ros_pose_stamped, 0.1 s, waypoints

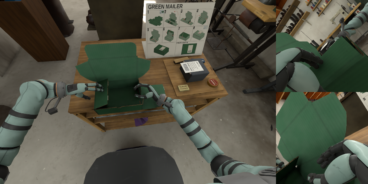R 453 -53 74, 0 100 -7, 98 1 17, 24, tips 17 23 104, 17 60 105, 5 60 105. L 461 145 84, 9 -52 -85, -15 83 -53, 77, tips 13 6 104, 18 -84 106, 3 -83 105. Base. Head -8 46. Camera 201 -10 535, 48 -10 -87, -13 -99 4
right_pose: {position: {x: 0.4535, y: -0.0529, z: 0.0737}, orientation: {x: -0.470, y: -0.560, z: -0.523, w: 0.439}}
right_gripper: {position: 0.0243}
right_thumb: {thumb_x: 0.0170, thumb_y: 0.0229, thumb_z: 0.1043}
right_index: {index_x: 0.0174, index_y: 0.0601, index_z: 0.1049}
right_middle: {middle_x: 0.0050, middle_y: 0.0596, middle_z: 0.1049}
left_pose: {position: {x: 0.4610, y: 0.1454, z: 0.0844}, orientation: {x: -0.087, y: 0.957, z: -0.275, w: 0.023}}
left_gripper: {position: 0.0768}
left_thumb: {thumb_x: 0.0126, thumb_y: 0.0058, thumb_z: 0.1043}
left_index: {index_x: 0.0178, index_y: -0.0840, index_z: 0.1056}
left_middle: {middle_x: 0.0029, middle_y: -0.0833, middle_z: 0.1052}
base: {forward: 0.0000, left: 0.0000, turn_left: 0.000}
head: {pan: -0.139, tilt: 0.802}

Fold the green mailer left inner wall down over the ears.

right_pose: {position: {x: 0.4539, y: -0.0530, z: 0.0685}, orientation: {x: -0.473, y: -0.551, z: -0.524, w: 0.445}}
right_gripper: {position: 0.0286}
right_thumb: {thumb_x: 0.0127, thumb_y: 0.0196, thumb_z: 0.1041}
right_middle: {middle_x: 0.0030, middle_y: 0.0599, middle_z: 0.1052}
left_pose: {position: {x: 0.4615, y: 0.1450, z: 0.0825}, orientation: {x: -0.087, y: 0.958, z: -0.272, w: 0.023}}
left_gripper: {position: 0.0771}
left_thumb: {thumb_x: 0.0127, thumb_y: 0.0051, thumb_z: 0.1043}
left_index: {index_x: 0.0179, index_y: -0.0837, index_z: 0.1055}
left_middle: {middle_x: 0.0039, middle_y: -0.0852, middle_z: 0.1052}
base: {forward: 0.0001, left: 0.0003, turn_left: 0.000}
head: {pan: -0.136, tilt: 0.801}
